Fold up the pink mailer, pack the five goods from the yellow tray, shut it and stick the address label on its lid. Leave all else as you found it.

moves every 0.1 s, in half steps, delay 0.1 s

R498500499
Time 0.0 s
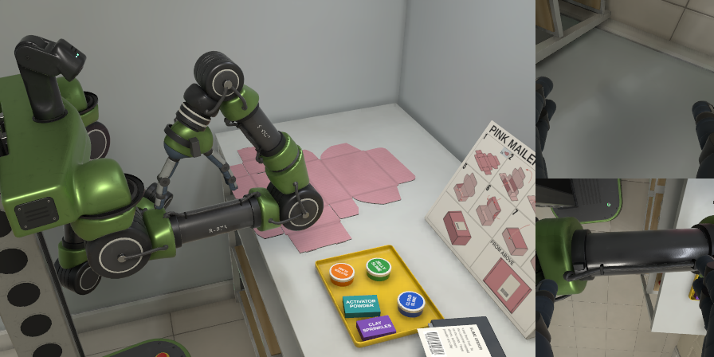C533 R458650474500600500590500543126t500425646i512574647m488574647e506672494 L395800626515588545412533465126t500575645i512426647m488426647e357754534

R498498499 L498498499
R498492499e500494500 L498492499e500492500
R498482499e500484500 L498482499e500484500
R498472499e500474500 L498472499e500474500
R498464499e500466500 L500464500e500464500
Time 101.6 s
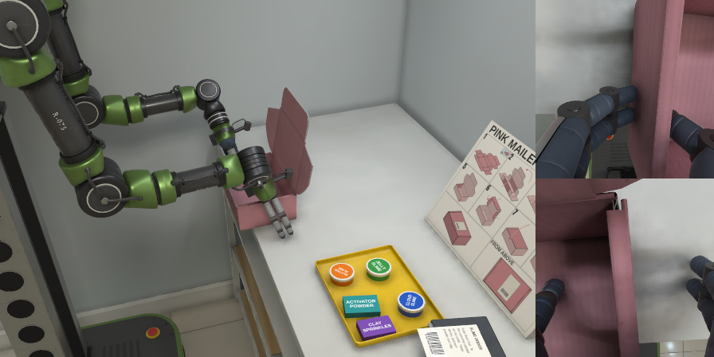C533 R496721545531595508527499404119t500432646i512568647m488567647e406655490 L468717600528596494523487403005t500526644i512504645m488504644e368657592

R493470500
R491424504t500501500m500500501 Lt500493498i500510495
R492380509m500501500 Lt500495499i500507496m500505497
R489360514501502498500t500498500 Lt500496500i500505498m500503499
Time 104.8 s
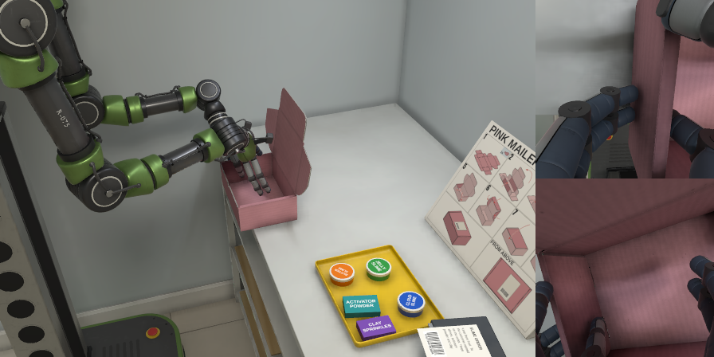C533 R485709581534590526508524403126t500422643i512568647m488568647e403655494 L469717600528596494523487403006t500527644i512504645m488504645e368657592

Rt500516505
Rt500517506
Rt500518506
R500518493t500519506 Lt500494498m500502498
Rt500520506
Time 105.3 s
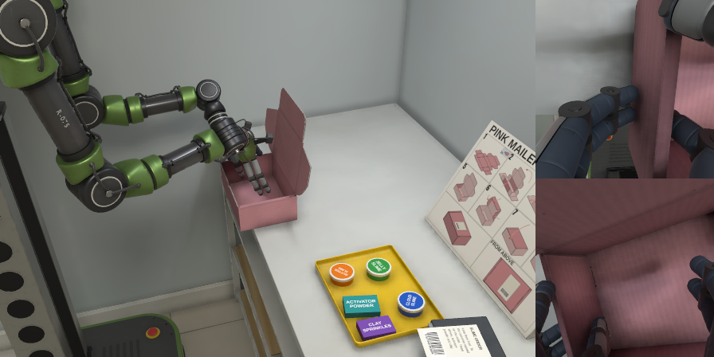C533 R485708582534590526508525403126t500425644i512568647m488568647e403656494 L469717600528596494523487403006t500527644i512504645m488504645e368657592

R499520490t500521505 Lt500493498
Rt500522506 Lt500491497i500505497m500504498
Rt500522505 Lt500490497i500506496m500505498
Rt500523506 Lt500489497i500507496
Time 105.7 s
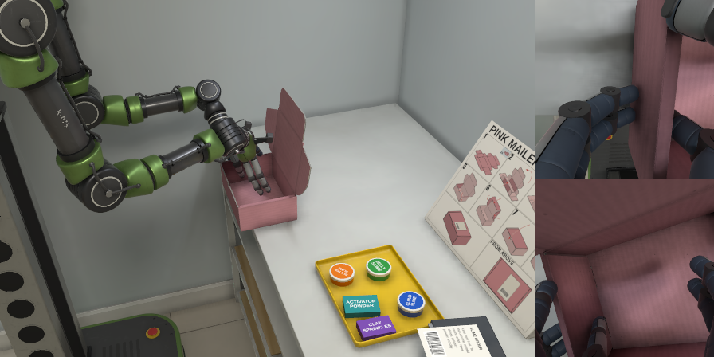C533 R485708582534590526508525404125t500426644i512568647m488568647e403656494 L469717600528596494523487403006t500527644i512505645m488504644e368657592

Rt500524506
Rt500525506 Li500506497
hold
R500522488t500526506
Rt500527506
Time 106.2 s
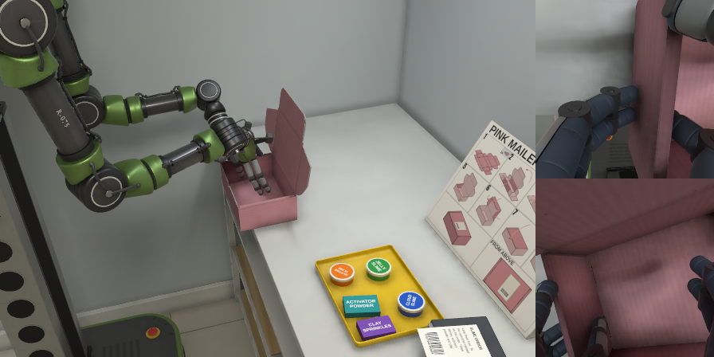C533 R485708582534590527508525404125t500427644i512568647m488568647e403656494 L469717600528596494523487403005t500527644i512505645m488505645e368657592

Rt500528506 Lt500492498i500505498m500503499
Rt500529506 Lt500497499i500502499m500501499
Lt500501500i500499500m500499500
Rt500528505 Lt500502500i500498500m500498500
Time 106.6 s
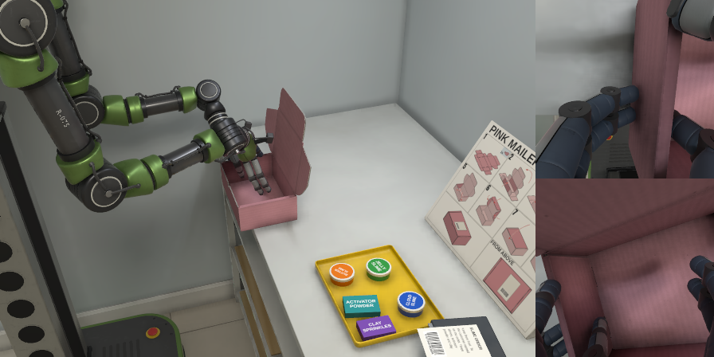C533 R486708581534590527508526404120t500432646i512568647m488568647e403656494 L468717600528596494523487403007t500528644i512504645m488504645e368657592

Lt500503500i500496500m500496500
Lt500504500i500495500m500495500
Lt500513500i500478501m500478501
Rt500524505 Lt500520501i500469502m500469502
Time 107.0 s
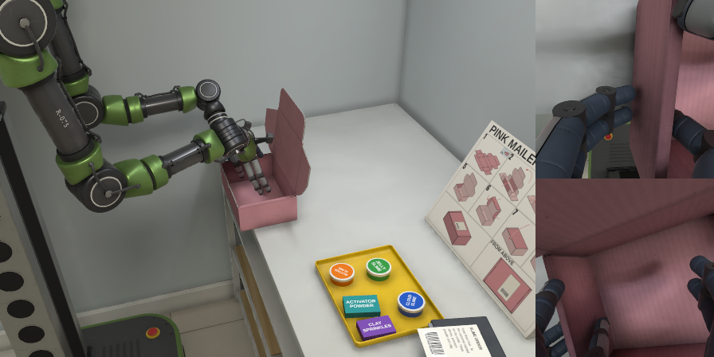C533 R486708581534590527508526404119t500432646i512568647m488568647e403656494 L468717600528596493523487403020t500534644i512497645m488497645e368657592

L501500498t500526501i500464502m500464502
Rt500523505 Lt500524501i500462501m500462501
Lt500519500i500471500m500471500
Rt500523504 Lt500509499
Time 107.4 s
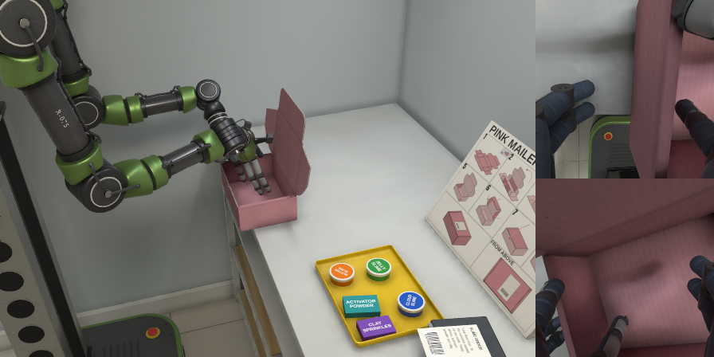C533 R486708581534590527508526404120t500432646i512568647m488568647e402656494 L468717600528596493523487403093t500564646i512453648m488453648e368657592

Lt500501500i500492499m500492499
Rt500523504 Lt500496500
Lt500494500
Rt500522504 Lt500493500i500499500m500499500
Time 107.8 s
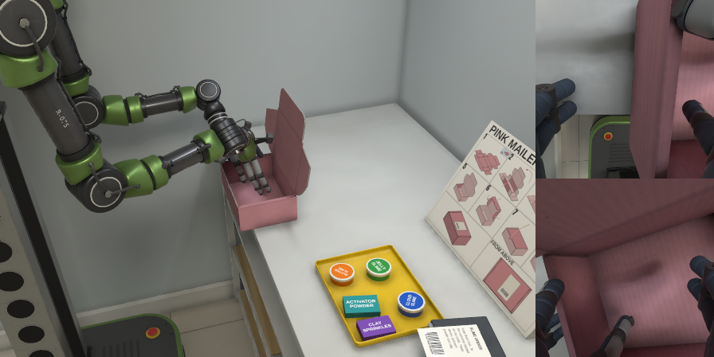C533 R486708581534590527508526404120t500432646i512568647m488568647e402656494 L468717600528596493523487403099t500562646i512446647m488446647e368657592

Lt500493500
hold
hold
hold
R498522492t500521504
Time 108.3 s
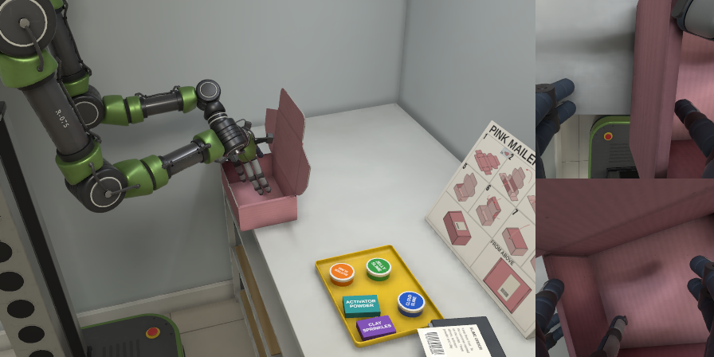C533 R486708581534590527508526404120t500432646i512568647m488568647e402656494 L468717600528596493523487403094t500556646i512445647m488445647e368657592

R497514493
R496502495
R496486495
R497472493
R500460481489496498500t500515503
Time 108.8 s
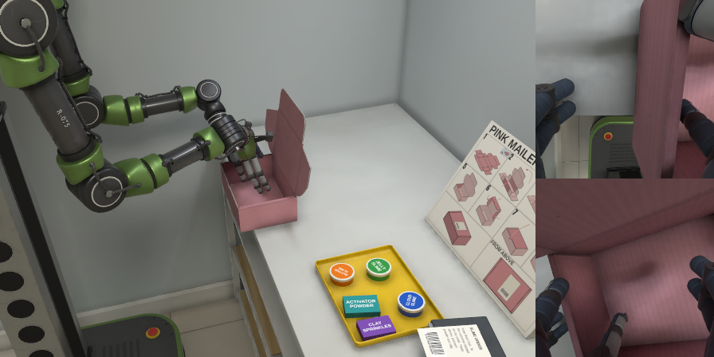C533 R485706581534591525507524403109t500442648i512568647m488568647e403656494 L469717600528596493523487403094t500556646i512445647m488445647e368657592

R505454465490494496500t500508501
R512452439488488493500t500497500
R517460414486486492500t500485497
R521468393484482488500t500483496
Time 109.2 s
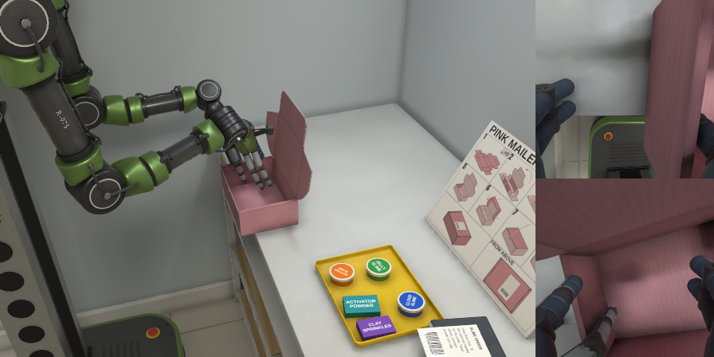C533 R487699574535591521513518402107t500445649i512568647m488568647e401656492 L469717600528596493522487403094t500556646i512445647m488445647e368657592

R524478381485482486500t500487497 L501500498
R527486376487484480500t500493498 L513500498507498493500
R529496377486486477500 L526502500511496486500
R530508382488488474500 L536502499515494479500
